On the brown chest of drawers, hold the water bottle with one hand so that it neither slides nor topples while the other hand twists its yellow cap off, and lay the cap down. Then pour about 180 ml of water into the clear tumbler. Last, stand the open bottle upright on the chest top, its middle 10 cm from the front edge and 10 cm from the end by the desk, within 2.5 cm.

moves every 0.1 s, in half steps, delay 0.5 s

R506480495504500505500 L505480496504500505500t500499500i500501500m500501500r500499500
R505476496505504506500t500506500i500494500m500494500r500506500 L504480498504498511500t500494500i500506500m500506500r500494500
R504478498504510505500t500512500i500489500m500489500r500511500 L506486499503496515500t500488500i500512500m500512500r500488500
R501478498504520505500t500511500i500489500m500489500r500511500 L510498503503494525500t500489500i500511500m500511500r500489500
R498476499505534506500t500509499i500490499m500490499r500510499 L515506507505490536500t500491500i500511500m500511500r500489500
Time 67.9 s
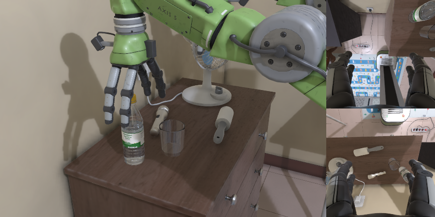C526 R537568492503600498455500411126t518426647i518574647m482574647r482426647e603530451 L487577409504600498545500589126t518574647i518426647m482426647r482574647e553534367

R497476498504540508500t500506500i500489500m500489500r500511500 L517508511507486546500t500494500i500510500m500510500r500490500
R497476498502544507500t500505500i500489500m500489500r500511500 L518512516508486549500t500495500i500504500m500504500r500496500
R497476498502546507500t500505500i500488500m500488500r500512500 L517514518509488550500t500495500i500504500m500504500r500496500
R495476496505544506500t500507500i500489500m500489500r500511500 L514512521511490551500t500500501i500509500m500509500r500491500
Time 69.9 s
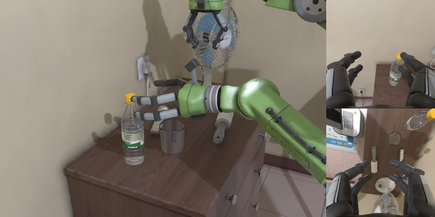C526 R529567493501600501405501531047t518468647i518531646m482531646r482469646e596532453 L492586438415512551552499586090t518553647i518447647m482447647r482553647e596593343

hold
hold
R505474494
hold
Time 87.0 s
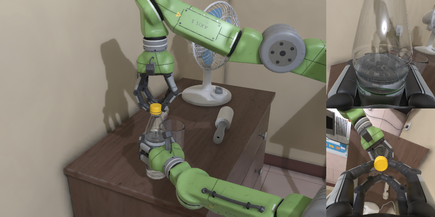C526 R495598455501600500400501506024t518482645i518521645m482504645r482495645e572556439 L488629462455501589589500545000t519505642i518495642m482494641r482504641e577607356

R499470489502398507500t500526488m500466476r500534476e474476505
R503470487502398507500e476478504
R504470485504396508500r500533477e479476504
R507472485504396508500i501463481m500467477e480480502
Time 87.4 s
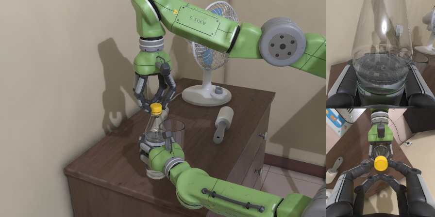C526 R492598455500600501420501440024t518481645i518521645m482504645r482495645e570551438 L488629462455501589589500545000t519505642i518495642m482494641r482504641e577606356

R509472485504398505500e482480504
R513474487504398505500e482482504
R514476488502396507500e486488505
R517476491502396507500e488488506
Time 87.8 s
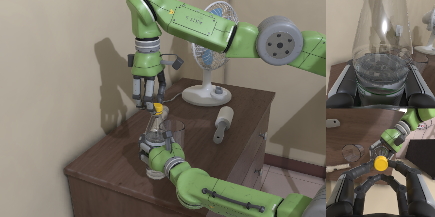C526 R490598452500600500485500401024t518481645i518521645m482505645r482495645e570551437 L489629462455501589589500545000t519505642i518495642m482494641r482504641e577606356

R519480492502398504500e487490507
R521482496502398504500e485494509
R522482497502398504500e490492510
R522484502502398504500e489492511
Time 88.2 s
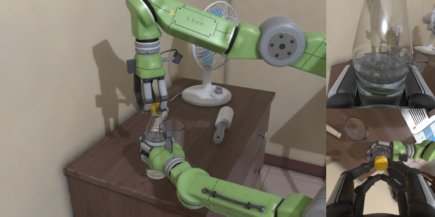C526 R491598449500600501551501414024t519481645i518521645m482505645r482495645e570551435 L489629462455501589589501545000t519505642i518495642m482494641r482504641e577606356

R522486504500398503500e487494513 Lt499471477i501527486m501531479
R519486508500396503500e486494515
R520488510503396502500e483492515
R519488512503398502500e482492517
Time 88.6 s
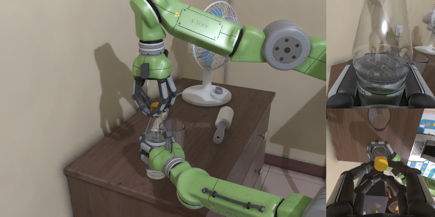C526 R494598447500600501599500485024t518481645i518521645m482505645r482495645e573554434 L489629462455501589589501545000t519505642i518495642m482494641r482504641e577606356

R515488514502402501500e478494518 L509520492
R512488514500414503500e475490519
R509488512500432503500
R508484506500460503500
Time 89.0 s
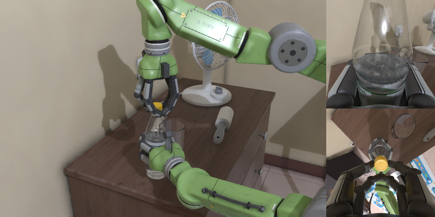C526 R497598447500600500586500551024t519481645i518521645m482505645r482495645e575555434 L489629462455501589589501545000t518504642i518495642m482494641r482504641e577606357

R508480503
R507480501
R506482499
hold
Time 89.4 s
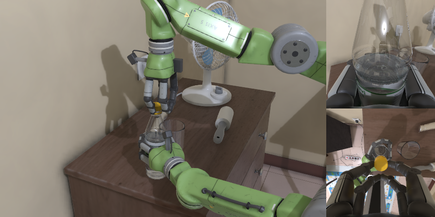C526 R499598450499600501524500597024t519481645i518521645m482505645r482495645e577555435 L488629462455501589589500545000t518504642i518495642m482494641r482504641e577606357

Rt500525489i501464482m500468478r500532478
hold
hold
R506484499
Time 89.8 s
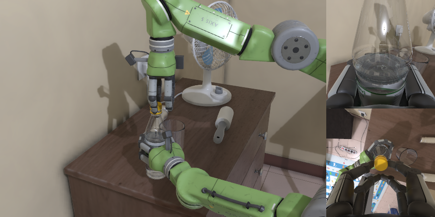C526 R499597450500600500513500599024t519481645i518521645m482505645r482495645e577553436 L488629462455501589589500545000t518504642i518495642m482494641r482504641e577606357

R506482499t500524489i501465483m500469479r500531479
Ri501466483
Ri501466483m500470480r500530480
Ri501466484
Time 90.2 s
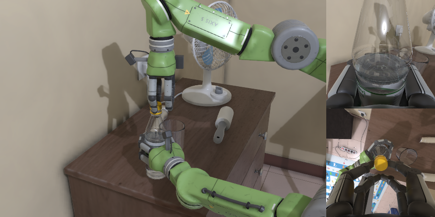C526 R499597450500600500513500599024t519481646i518521645m482505645r482495645e577553435 L488629462455501589589500545000t518504642i518495642m482494641r482504641e577606356

hold
R507478501502502504500
R510468500502506504500
R522462502501524506500
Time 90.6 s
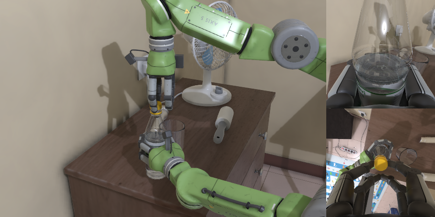C526 R499596450500600500513500599024t519481646i518521645m482505645r482495645e577553436 L488629462455501589589500545000t518504642i518495642m482494641r482504641e577606356

R541462506499550504500
R560476511500568503500
R578498517500576503500
R584524519500574503500t499523490i501466484
R580546521502570501500i501466484
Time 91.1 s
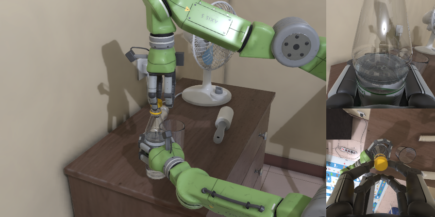C526 R500594450500600501518499598024t519481646i518521646m482505645r482495645e577552435 L488630462455501589589500545000t518504642i518495642m482494641r482504641e577606356

R570564521500566500500t500523490i501467484e525564514
R559582515500560497500e517560513
R547596514500554497500e509560512
R534598511500552497500e500562510 Le472504519
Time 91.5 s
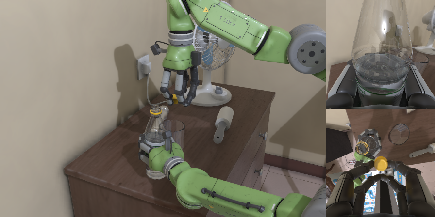C526 R513595453500600500564500577024t519481646i518521646m482505645r482495645e587556436 L488629462455501589589500545000t518504642i518495642m482494641r482504641e577606356

R525600507500548497500
R518600503501540498500
R513598503500528500500
R510588500500514500500
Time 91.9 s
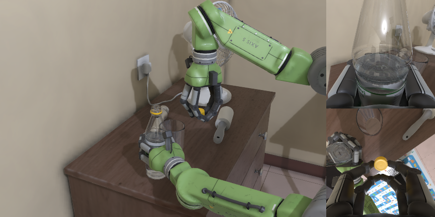C526 R526609457499600500592500539024t518481646i518521646m482505645r482495645e600570436 L489629462456501590590500544000t518504642i518495642m482494641r482504641e577607356

R508574499
R506558499
R504542498 Lt501471476i499527486
R504528498
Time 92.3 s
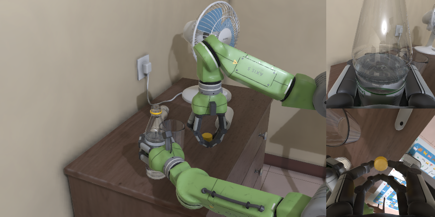C526 R531633459501600500600499505024t519481646i518521646m482505645r482495645e606588436 L488629462455501590590500545000t518504642i518495642m482494641r482504641e577606357

R504516498
hold
Ri501467484r500529481
Ri501467484
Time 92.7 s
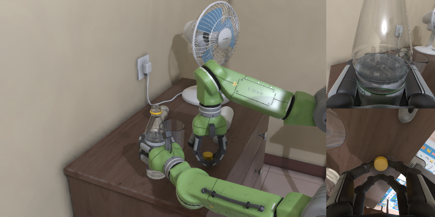C526 R531645460501600500600499503024t519481646i518521646m482505645r482495645e607595436 L488629462455501590590500545000t518504642i518495642m482494641r482504641e577606357

R506504499500500500500i501467484
Ri501467484
Ri501467484
R504504498500500500500t500512496i501482494m500484492r500516492 L508514493502500501500
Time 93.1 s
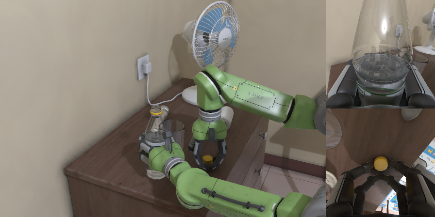C526 R531648459500600500600500503024t519481646i518521646m482505645r482495645e608597436 L489629462455501590590500545000t519504641i518494642m482494641r482504641e577606357

Rt500501500i500499500m500499500r500501500 L505504496500500500500
Rt500499500i500501500m500501500r500499500 L504500498500500500500
Rt500499500i500501500m500501500
R507500498t500498500i500501500m500501499r500499499 L505490496
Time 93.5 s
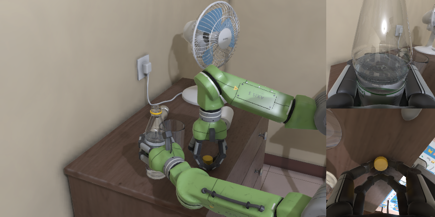C526 R531648460500600500600500503024t519481646i518521646m482505645r482495645e608597435 L488629462455501589590500545000t519504641i518494642m482494641r482504641e577606357

R507488498t500497500i500502500m500502500r500498500 L505478496503502502500
R507468501t500490500i500509500m500513500r500487500 L502468497498502506500
R509442502t500489500i500511500m500521501r500479501 L501474496484502511500
R510434503500508500500t500493500i500508500m500519501 L499482494475502516500
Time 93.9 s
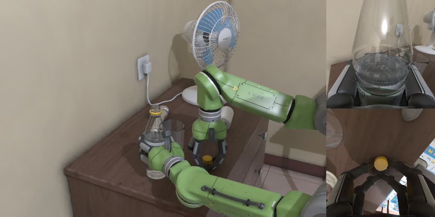C526 R531648460500600501600500503028t519479646i518523646m482507646r482493646e608597435 L488630462455503589589500545000t519504641i518494642m482494641r482504641e577605357

R509442505500522500500t500499501i500502501r500489501 L496490495469502517500
R507454508500530500500t500502500i500498500m500505500r500495500 L494500495468502516500t500472478
R507460511500534500500t500502500i500496500 L494502495469502517500
R510464513500534500500 L494504495468502518500e461474528
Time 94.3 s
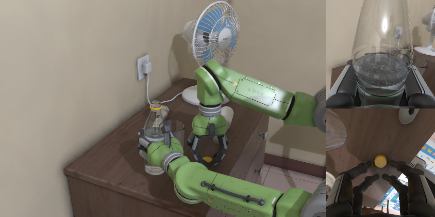C526 R531641460500600500600500503045t519470646i518531646m482518646r482482646e608593436 L488625463456504590590505544000t519504641i518494642m482494641r482503641e577602356

R512468514500534500500 L494506495467504517500e461482531
R513472515500536500500 L495510496467504517500e460482532
R514476518498536499500e465492519 L495514496468502518500e460482535
R515480519498534499500t500494500i500506500m500506500r500494500e463500522 L497516500468502518500e462482536
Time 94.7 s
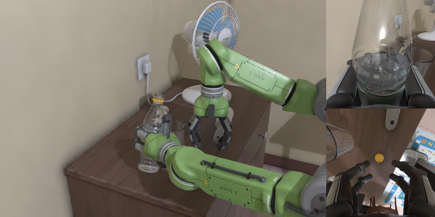C526 R532630462500600500599500486047t519469647i518533646m482529647r482471646e607589436 L486624462456517588589524539000t519504641i518494642m482494641r482503641e576595357

R516482522501534498500t500489500i500511500m500512500r500488500 L499516502467500517500e463484537
R517484523501534498500t500484500i500516500m500516500r500484500e464496520 L502516501467500517500e468486538
R519484525500534500500t500483500i500517500m500518500r500482500 L506518502469500517500e469490540
R520488526500534500500i500513500 L509514502475500513500e471494538
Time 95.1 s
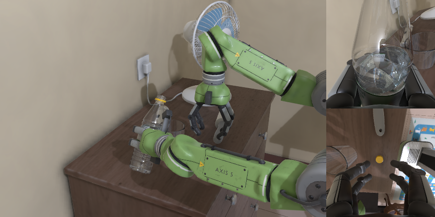C526 R533622466499600500590501457044t519470646i518530646m482530646r482470646e606584439 L483627462455532583584547528000t519504641i518494642m482494641r482503641e574589359

R522490527500536500500i500507500 L509508502481500511500
R524494528500536500500 L508504499489500507500
R522494530500534500500
R524494528500534500500
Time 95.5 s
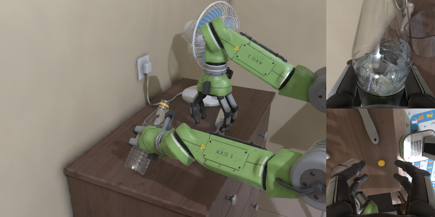C526 R535618472500600500576500435077t519453647i518546647m482546647r482454647e606583441 L481632463450544574577563514000t519504641i518494642m482494641r482503641e573587362

R525496530500536500500
R527500534500536500500
R525500532500532500500
R523500526500528500500
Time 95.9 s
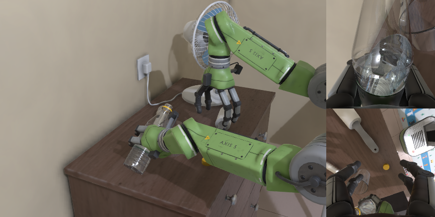C526 R539616480500600500556500417089t519447647i518553647m482552647r482447646e607582444 L482633464448547571573568509000t519504641i518494642m482494641r482503641e573586364

R518500516500520500500
R514500505500510500500
hold
hold
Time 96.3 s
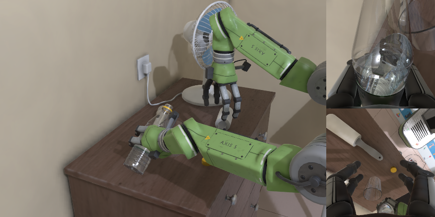C526 R542616487500600500535500406089t519447647i518553647m482552647r482447646e608581446 L482633464448547571573568509000t519504641i518494642m482494641r482503641e573586364

hold
hold
hold
R506498492
